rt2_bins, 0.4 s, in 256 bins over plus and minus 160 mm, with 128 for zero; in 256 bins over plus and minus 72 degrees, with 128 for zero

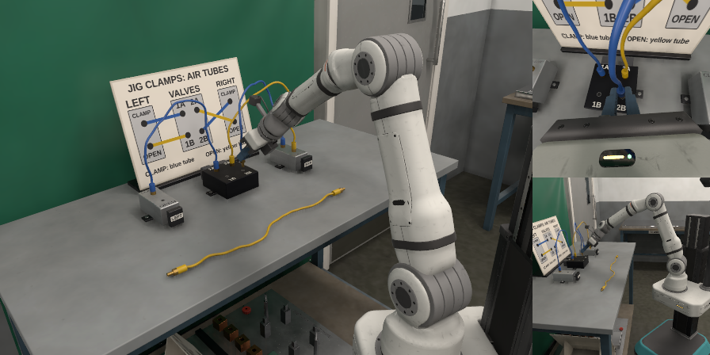R 401 -537 99, 55 -44 -71, -63 -78 -1, 13. Base. Camera 348 659 598, -1 -90 -43, -100 2 -3

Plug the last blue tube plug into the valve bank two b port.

0 128 127 119 127 128 128 255 128 128 128
